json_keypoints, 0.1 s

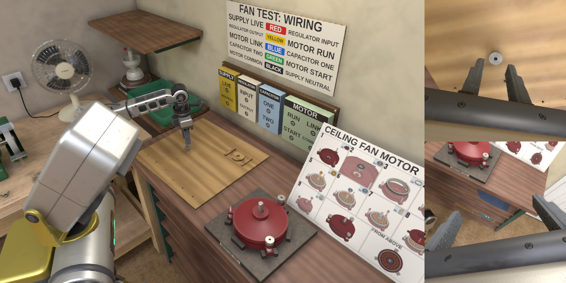R 269 -259 263, 66 46 -59, 74 -52 42, 110. L 362 531 72, 0 0 -100, 8 -100 0, 34. Base. Camera 267 -515 831, 15 78 -60, 97 -24 -7
{"right": {"points": [189.8, -315.1, 333.7, 220.5, -225.6, 235.4, 317.2, -293.1, 290.0]}, "left": {"points": [361.8, 531.0, 192.0, 364.2, 504.4, 71.9, 360.0, 558.3, 72.1]}, "base": [0.0, 0.0, 0.000]}

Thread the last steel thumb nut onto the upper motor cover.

{"left": {"points": [362.4, 530.2, 175.9, 364.6, 503.6, 55.8, 360.4, 557.6, 56.0]}}
